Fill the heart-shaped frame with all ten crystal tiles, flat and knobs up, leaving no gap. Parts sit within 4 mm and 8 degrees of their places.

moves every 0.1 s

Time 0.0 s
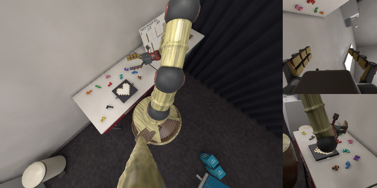C569 R475650368404508472524470408132e535552341

R500498498
hold
R500499498501499500500
R499499498503498499500
R499499498504496498500
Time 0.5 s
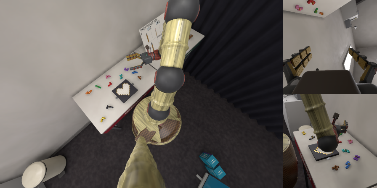C569 R475650368405509470526472408132e535551341

R498499498507493496500
R497500497511489495500
R495500496515486494500
R495501496517483494500
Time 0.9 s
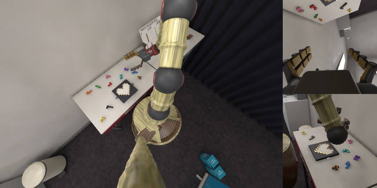C569 R474651367413522457541486410132e531549339

R495500496519481494500
R495501496520480494500
R495500496521479495500
R495501496521479496500
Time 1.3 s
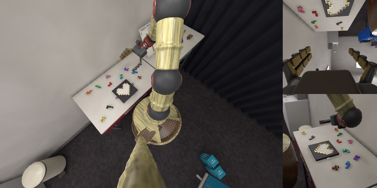C569 R472652366431544442567508426132e524545335

R496501496520479496500
R496501497520478496500
R495500497520478497500
R495500497520477498500
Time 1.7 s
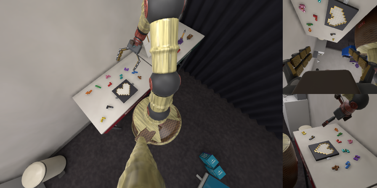C569 R470653366453565439587522457132e517541329

R496501497520477499500
R496501497520477499500
R495500497520476499500
R495500498519475500500
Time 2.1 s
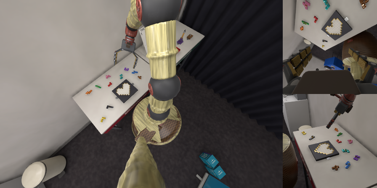C569 R468654365475582448596528499132e512537320

R495500498519475500500
R495500498519476500500
R496500498519475500500
R496501498518474500500
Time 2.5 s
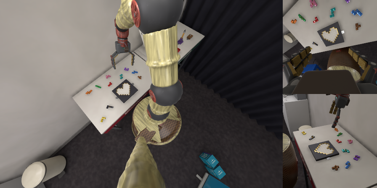C569 R466655365492594467588523543132e510533310

R496500499518475500500
R496500499518475501500
R496499499516477501500
R497499499514480500500
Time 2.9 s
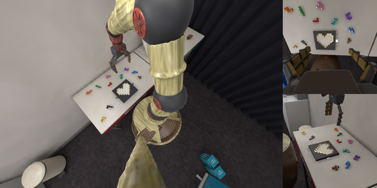C569 R464656365499599490566508575132e512530299

R498499500511484500500
R498500500507489500500
R499500500504493500500
hold
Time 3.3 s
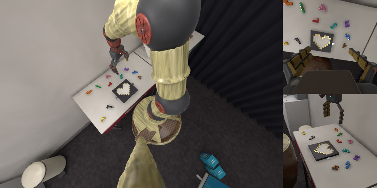C569 R462656366501600500553500585132e513530294

R502498499501499501500
R502498499
hold
hold
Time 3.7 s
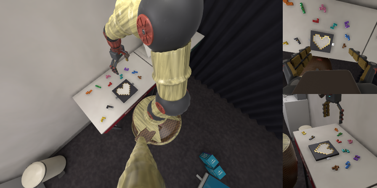C569 R463656365500600500553500585132e514529293

hold
hold
hold
R502497499
hold
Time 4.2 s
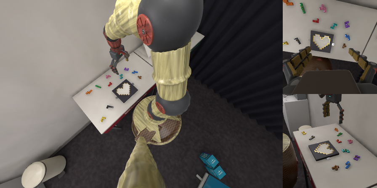C569 R463656365500600500553500585132e514529293

R502498499
hold
hold
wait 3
R501499501500500500460
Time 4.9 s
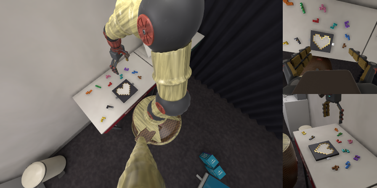C569 R463655365500600500553500585132e514529293

R501500502500501500460
R501503506500502500460
R500507510500504500500
R499512517500506500460
